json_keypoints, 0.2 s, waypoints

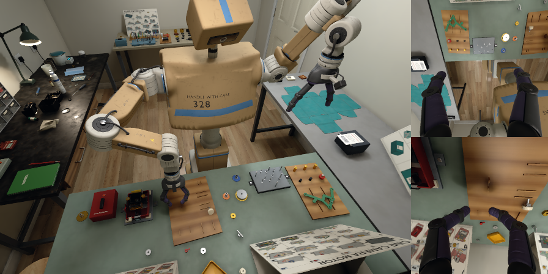R 369 -232 101, 25 -4 -97, -4 100 -5, 35, tips 0 -26 146, 0 25 146. L 298 283 478, 0 0 -100, 0 -100 0, 126, tips 0 75 146, 0 -74 147. Base. Camera 773 -179 888, -69 13 -71, 20 98 -1
{"right": {"points": [339.2, -226.8, 217.4, 370.0, -258.8, 102.7, 368.1, -204.3, 99.9], "thumb": [0.0, -25.9, 145.6], "index": [0.0, 25.3, 145.9]}, "left": {"points": [298.7, 283.0, 597.6, 298.4, 210.0, 477.6, 298.5, 356.1, 477.6], "thumb": [0.0, 74.6, 146.0], "index": [0.0, -74.1, 146.5]}, "base": [0.0, 0.0, 0.000]}

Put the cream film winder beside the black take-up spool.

{"right": {"points": [342.5, -168.1, 213.4, 383.3, -202.1, 102.0, 380.9, -145.0, 98.4], "thumb": [0.0, -27.1, 145.9], "index": [0.0, 27.0, 146.3]}, "left": {"points": [298.8, 283.7, 597.6, 298.5, 210.4, 477.7, 298.6, 356.5, 477.4]}, "base": [0.0, 0.1, 0.000]}
